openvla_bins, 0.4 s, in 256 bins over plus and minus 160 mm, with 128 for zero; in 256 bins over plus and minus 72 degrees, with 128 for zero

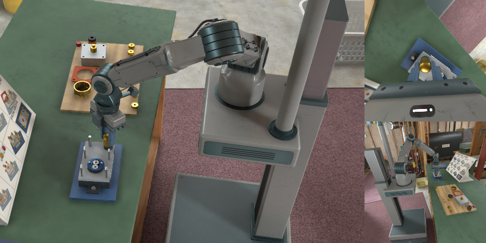R -221 49 1677, -8 73 68, 66 55 -51, 28. Base. Camera 1286, 8 -73 -68

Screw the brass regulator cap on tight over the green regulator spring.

128 128 128 129 124 125 101 128 128 128
